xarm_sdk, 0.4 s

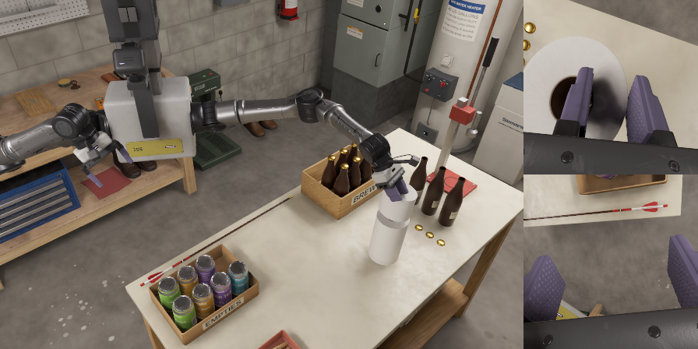R 482 -60 499, 15 43 -89, 55 -78 -29, 94. L 514 800 327, 46 44 -77, 65 -75 -4, 32. Base. Camera 1458 237 1264, -76 10 -65, 13 99 -1
right.set_servo_cartesian([481.7, -60.0, 498.5, -162.1, -20.7, 28.8])
right.set_gripper_position(850)
left.set_servo_cartesian([513.7, 800.4, 326.6, -177.2, -39.7, 39.1])
left.set_gripper_position(288)
base.move(0.0, 0.0, 0.0)

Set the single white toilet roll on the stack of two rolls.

right.set_servo_cartesian([481.8, -60.0, 498.6, -162.1, -20.7, 28.8])
left.set_servo_cartesian([514.2, 799.6, 307.2, -177.1, -39.7, 39.1])
left.set_gripper_position(234)
